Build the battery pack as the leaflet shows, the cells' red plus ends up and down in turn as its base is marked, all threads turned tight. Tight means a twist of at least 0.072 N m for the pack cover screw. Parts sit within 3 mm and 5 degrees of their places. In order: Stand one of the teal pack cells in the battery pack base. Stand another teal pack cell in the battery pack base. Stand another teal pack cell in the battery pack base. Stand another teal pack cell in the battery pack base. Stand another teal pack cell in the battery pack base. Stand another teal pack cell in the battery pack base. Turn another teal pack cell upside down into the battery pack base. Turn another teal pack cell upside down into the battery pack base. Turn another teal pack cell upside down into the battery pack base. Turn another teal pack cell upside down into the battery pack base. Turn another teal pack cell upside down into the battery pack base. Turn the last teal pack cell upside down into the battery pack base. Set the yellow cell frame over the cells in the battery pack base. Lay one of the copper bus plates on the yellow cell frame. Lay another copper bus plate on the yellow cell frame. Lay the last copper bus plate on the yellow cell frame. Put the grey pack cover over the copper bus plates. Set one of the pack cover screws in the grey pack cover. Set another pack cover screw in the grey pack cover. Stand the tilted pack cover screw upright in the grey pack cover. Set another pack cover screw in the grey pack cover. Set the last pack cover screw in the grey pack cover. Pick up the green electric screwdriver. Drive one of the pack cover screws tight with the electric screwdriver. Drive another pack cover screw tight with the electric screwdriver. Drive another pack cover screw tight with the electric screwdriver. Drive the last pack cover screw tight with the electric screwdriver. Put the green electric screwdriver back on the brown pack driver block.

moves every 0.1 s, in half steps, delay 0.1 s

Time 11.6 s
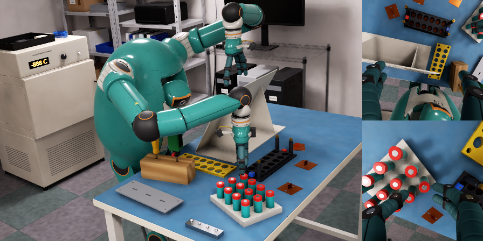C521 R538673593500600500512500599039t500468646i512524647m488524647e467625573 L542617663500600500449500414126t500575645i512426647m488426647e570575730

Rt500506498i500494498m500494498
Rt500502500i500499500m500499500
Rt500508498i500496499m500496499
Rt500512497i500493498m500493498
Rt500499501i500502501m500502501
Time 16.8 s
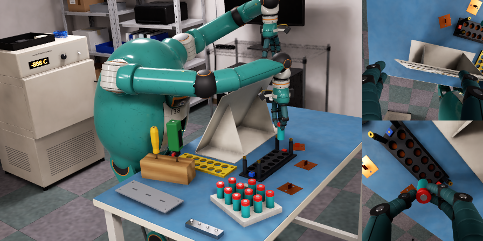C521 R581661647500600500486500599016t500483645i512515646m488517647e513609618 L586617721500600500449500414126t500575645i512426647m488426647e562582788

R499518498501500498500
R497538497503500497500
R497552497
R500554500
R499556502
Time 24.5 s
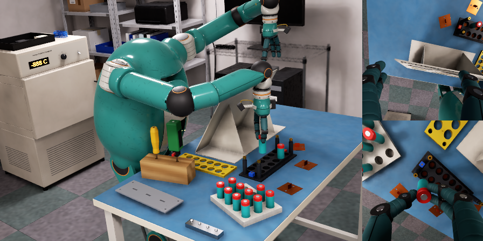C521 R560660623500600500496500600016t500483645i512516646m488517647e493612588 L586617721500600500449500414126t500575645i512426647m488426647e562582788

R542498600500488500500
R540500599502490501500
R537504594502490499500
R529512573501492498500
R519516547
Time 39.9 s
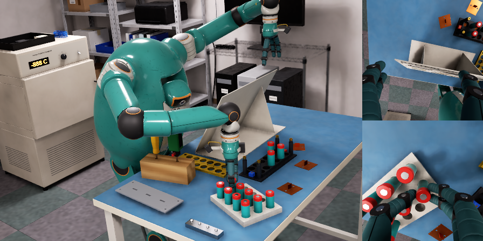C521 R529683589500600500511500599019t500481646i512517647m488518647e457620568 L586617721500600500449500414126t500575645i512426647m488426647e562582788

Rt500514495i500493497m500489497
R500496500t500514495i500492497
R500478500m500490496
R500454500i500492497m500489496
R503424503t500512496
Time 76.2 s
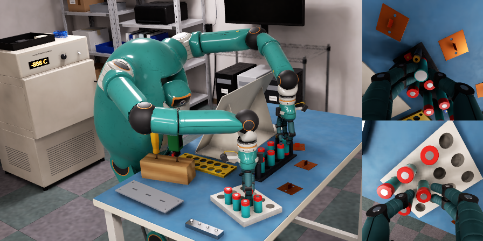C521 R540683568500600500511500599029t500477646i512522646m488523646e465617571 L587680652497600501523501403016t500516645i512484646m488483646e572595720

L500502500
hold
hold
Rt500505500i500496500m500495500 L500508500
L500514500t500488496i500509497m500511496
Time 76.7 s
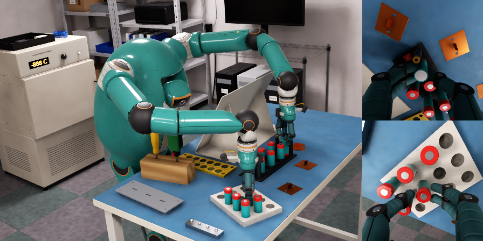C521 R540683568500600500511500599027t500478646i512522646m488522646e465617571 L586681652497600501523501403016t500516645i512484646m488483646e572596720

Rt500505500 Lt500496499i500503499m500504499
Rt500505500i500496500m500495500 L500502500t500501500i500499500m500499500
Rt500501500i500496501m500499500 Lt500502500i500498500m500498500
Ri500499501 Lt500503500i500497500m500497500
Rt500508497i500497498m500495498 Li500497500m500497500
Rt500514494i500493496m500490496
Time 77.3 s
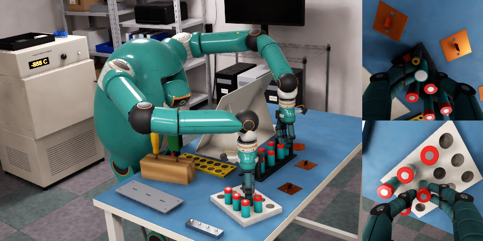C521 R540683568500600500511500599020t500481646i512518647m488519647e465617571 L586682652497600501523501403022t500520646i512481646m488480647e572597720

Rt500514495i500492497
Rm500490497 L500496500t500502500m500501500
L500476500m500501500
Ri500491497 L498454499499500502500t500504500i500497501m500498500
Rt500512495m500489496 L492432500493496508500m500497500
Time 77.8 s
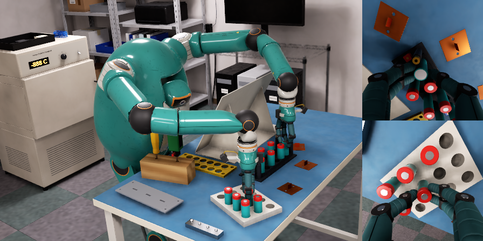C521 R540683568500600500511500599017t500484645i512517646m488518647e465617571 L586679652497600500523501403026t500522646i512479646m488479647e572594721

R500498500 L485418500485494516500t500503500i500497500
R500480500 L483424501479492523500
R501456502 L479440500474490526500
R501426502501500498500 L477446500474490526500e508492557
R500408506505500497500t500513494i500490496m500488496 L475448501474490526500e507494554
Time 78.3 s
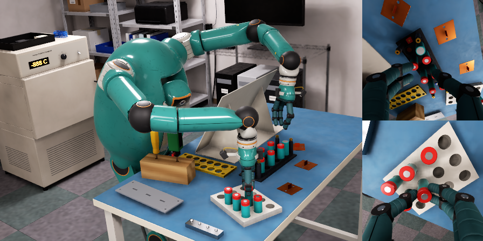C521 R540677569500600500511500599017t500484645i512517646m488518646e465613570 L581660652480596482530489405033t500526646i512476646m488476647e575588735

R501402519512500493500t500515494i500489496m500487496 L475448499473490528500
R501410534522500488500t500516493i500488495m500486495 L477450500473490528500
R502424542528500483500 L477448500474490526500
R502442544530500484500 L475448499474490526500
R501454546532500482500 L475450499473492528500
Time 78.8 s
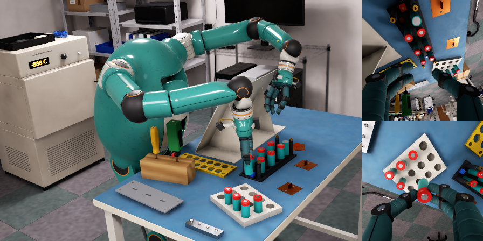C521 R540654575510598514511485598016t500484645i512517646m488518646e461607568 L575647651463584460542476413033t500526646i512476646m488476647e576589746

R503454547533500480500 L477448500471492527500
R502456549532500482500 L475448499474490526500
R503458547532500482500 L475450499474490526500
R501458546532500482500 L475450499474490526500
R501458546533500480500 L475450499473490528500
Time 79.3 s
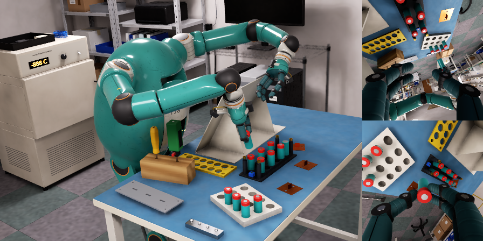C521 R541642589525587542506455589016t500484645i512517646m488518646e454608566 L568632650450560437557468424033t500526646i512476646m488476647e576594759

R503456547531500480500 L475450499473490528500
R503460547530500482500 L475452499474490526500
R502458549532500482500 L473450498472490525500
R502458549532500482500 L473450498472492525500e494528527
R503460547533500480500 L476450497474492526500
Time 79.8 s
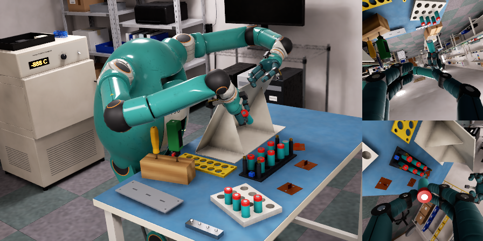C521 R542628604540563567494429570016t500484645i512517646m488518646e447614565 L560616650446526420573467440033t500526646i512476646m488476647e574603770

R503460547533500480500 L476454497474490526500
R502458549530500482500 L480462498479492521500
R502460549530498482500 L485474500485496514500
R502460549533498480500 L492486500491498508500
R504460549533500480500
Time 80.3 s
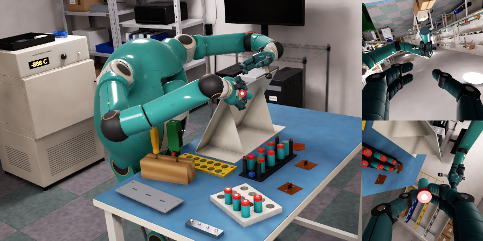C521 R543617616547536580482415549016t500484645i512517646m488518646e445621566 L555605649449502414582471451033t500526646i512476646m488476647e573609773

R504458549530500482500
R503462547530500484500
R501470538525500486500
R503480526518500489500
R500488513
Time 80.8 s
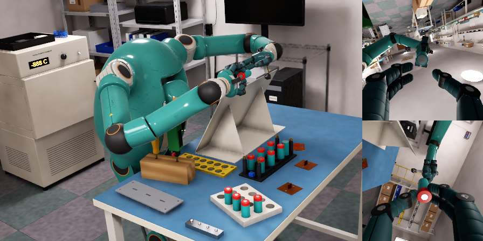C521 R544606630551504586467409523016t500484645i512517646m488518646e446634570 L555605649449500414583471452033t500526646i512476646m488476647e573610773

R501496504
hold
hold
L496502493498500501500t500499499
L492504485493498504500t500495499i500502500m500503500
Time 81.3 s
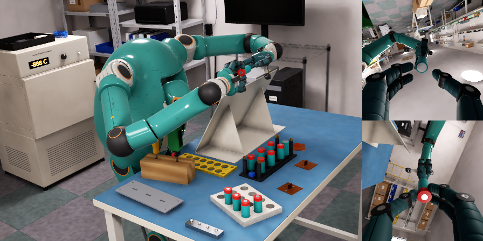C521 R544605631551501586465409521016t500484645i512517646m488518646e446634570 L555605649449500414583471452033t500526646i512476646m488476647e573610773

L489504480t500498500m500502500
L489502480t500497499m500503499
L489500482t500501500m500501500
L490500485m500499500
L493498490
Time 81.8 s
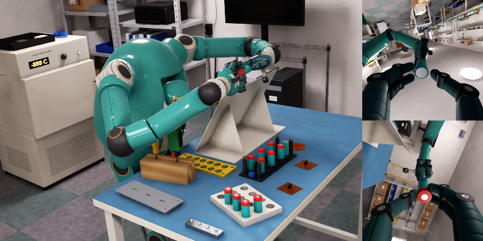C521 R544605631551501586465409521016t500484645i512517646m488518646e446634570 L552605644450496413583471453027t500522645i512478646m488478646e574614769

Lm500499500
hold
Lt500497500i500503500m500504500
Lt500496500i500504500
Li500504500m500504500
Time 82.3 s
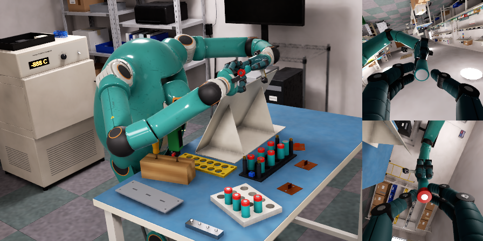C521 R544605631551501586465409521016t500484645i512517646m488518646e446634570 L551605643450496413583471453026t500522645i512479646m488479646e574613768

Lt500496500i500504500m500504500
Lt500496500i500504500m500504500
Lt500501500i500499500m500504500
Lt500499500i500501500m500501500
Lt500493497i500506498m500504498
Lt500487495i500510497m500508497
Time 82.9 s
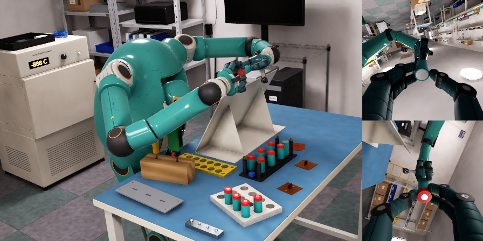C521 R544605631551501586465409521016t500484645i512517646m488518646e446634570 L551605643450496413583471453020t500520645i512482647m488483647e574613768

Lt500489496i500508497m500507497
Rt500512495i500491497m500489496 Lt500489496i500509497m500508497
Rt500504499i500497499m500496499
Rt500499500i500501500m500501500
Rt500498500i500502500m500502500
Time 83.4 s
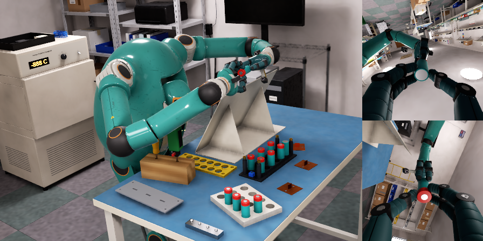C521 R544605631551501586465409521019t500482646i512518646m488519647e446634570 L551605643450496413583471453017t500517645i512483646m488484646e574613768

Rt500497500i500503500m500503500
Rt500497500i500504500m500504500
Rm500503500
Ri500501500m500501500
R499502498t500498500 L501500502t500488496i500510497m500508497
R490506483498500501500t500498500 L511502518m500509497
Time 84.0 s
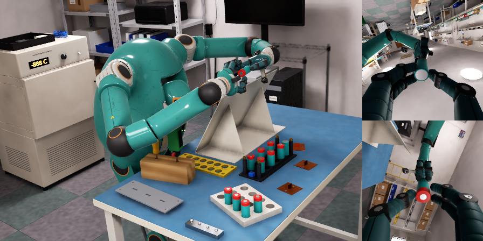C521 R544605631551501586465409521026t500479646i512522646m488523647e446634570 L551605643450496413583471453017t500517645i512483646m488484646e574613768

R482510468493500504500t500498500i500500501 L520506531504500499500t500488495
R483524460483500510500i500501501 L522518531516496496500i500511496
R483538458475500516500 L522530523529492492500t500487495m500510497
R486546456470500518500 L521536514536492492500
R486548456468500518500 L520538510536492492500i500512496m500510496
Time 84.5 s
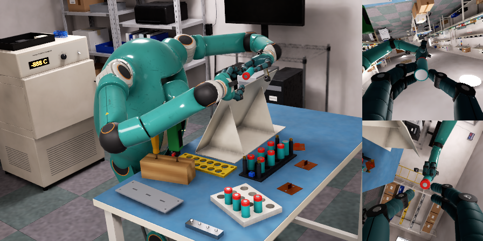C521 R540611623550514585472410532028t500477646i512522647m488522647e441629568 L556610649453508412584474452016t500517645i512483646m488484646e573606774

R486548456467500520500 L520540510536492490500m500511496
R486548456469500520500 L518538509536490490500
R485546458470500518500 L518538509536490490500t500486494
R486548456467500520500 L518538509538490490500t500485494
R487546459467500520500 L519538508536492490500
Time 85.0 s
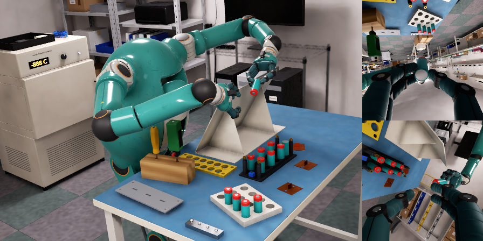C521 R536625610545547576487419557029t500477646i512522647m488522647e438618565 L562621652462541417586483452016t500517645i512483646m488484646e571589774

R487548459467500520500 L519538508536492490500i500513495
R487548459468500518500 L517540507536490490500
R485548458468500518500 L517538507536490490500e493448458
R485548458469500520500 L517538507538492490500
R488548457469500520500 L519538508536490490500
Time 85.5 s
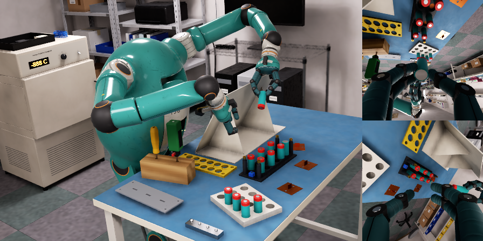C521 R532640597533577555500441581029t500477646i512522647m488522647e440610565 L567634655475573436589492456016t500517645i512483646m488484646e570573762

R489552459467500520500 L519542508536490492500
R488548461468500518500 L519538506536490490500
R487548461468500518500 L517538505536490490500
R485550458467500520500 L517540505536492490500
R487550459467500520500 L517542507538492490500
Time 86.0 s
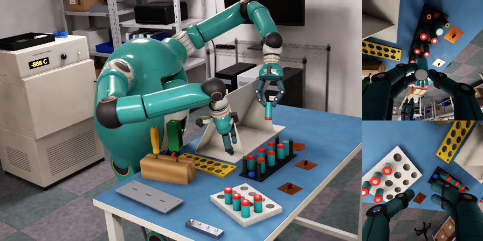C521 R529653586519593532508466594029t500477646i512522647m488522647e443609565 L572644657486590460592497461016t500517645i512483646m488484646e569567750

R489552459470500518500 L517542507536490490500
R488560461470500518500 L517544505536490492500
R487566465472500517500 L515546504534492491500
R490562476480500511500 L512546503527494493500
R495550488490500505500 L508540502516496494500
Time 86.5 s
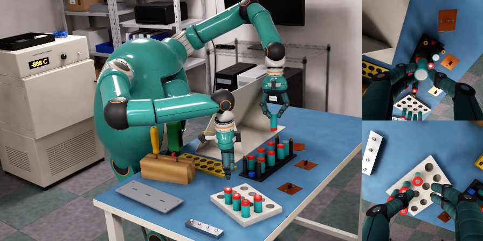C521 R525669574502600504511495599029t500477646i512522647m488522647e449611566 L577657660496600492595501469016t500517645i512483646m488484646e567567730

R499528498 L504524501509498496500
L502508501
hold
hold
R500512500 L500516500
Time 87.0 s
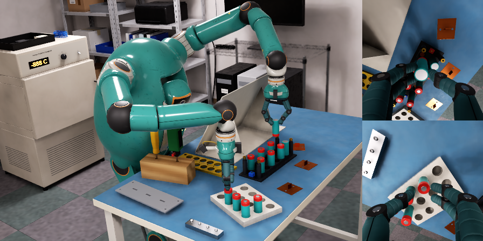C521 R524676573500600500511500599029t500477646i512522647m488522647e450613566 L579663660499600501596502471016t500517645i512483646m488484646e567570725

R499520502 L500534500499500502500
R498524501 L499550502
R500522500 L500552500e504522485
R500522500 L500548500
R498520499 L500544500
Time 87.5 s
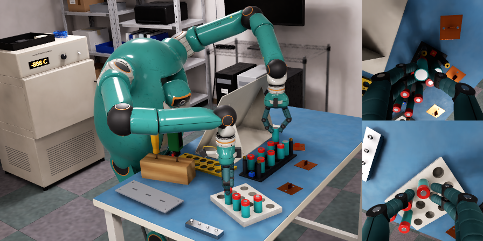C521 R524680573500600500511500599029t500477646i512522647m488522647e450616566 L579672660498600501596502471016t500517645i512483646m488484646e568574722

R500512500 L500530500
L500518500
R500500500 L500512500
L500510500
L500506500
